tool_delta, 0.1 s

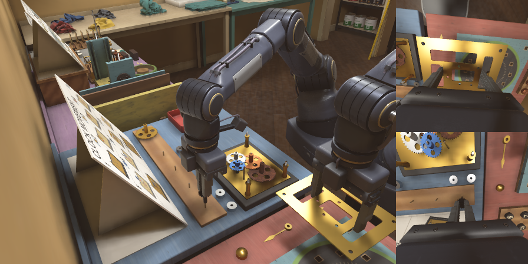R -11 480 499, 0 100 0, 49 0 -87, 11. L 240 449 400, 0 100 0, 50 0 -87, 88. Base. Camera 553, -3 55 83, 100 5 0

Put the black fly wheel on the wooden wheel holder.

R500501509500500500490 L500500499500500500490 B500500500
